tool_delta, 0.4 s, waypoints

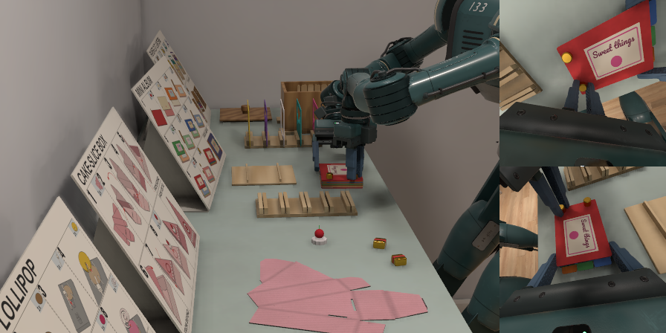R 205 577 1915, -3 66 -75, -100 -1 4, 94. L 229 562 1804, 0 100 -1, 64 1 77, 14. Base. Camera 597, 0 29 96, 100 2 0

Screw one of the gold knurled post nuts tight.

R501500499501499500494 L501499500500500606486 B501500500
